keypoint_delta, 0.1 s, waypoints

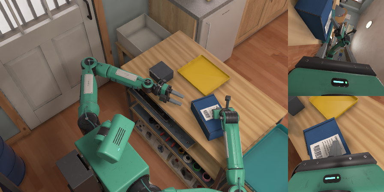R 358 1443 919, -7 70 71, 99 0 10, 0. L 143 1382 948, 89 9 -45, 13 -99 5, 60. Base. Camera 2404, -4 81 58, 100 5 0

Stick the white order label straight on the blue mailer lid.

R500503501500502498500502498 L500500500500500500500500500 B500500500
